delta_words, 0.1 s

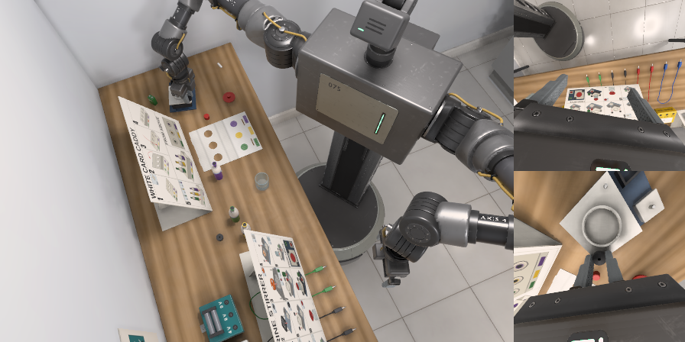R -351 1269 915, 0 100 0, 35 0 94, 23. L 264 1011 206, 0 100 0, -2 0 -100, 110. Base. Camera 1338, -5 91 42, 100 6 0

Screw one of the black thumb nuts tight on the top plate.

R right 1 near 1 cw 26 close 9 L right 0 B500500500
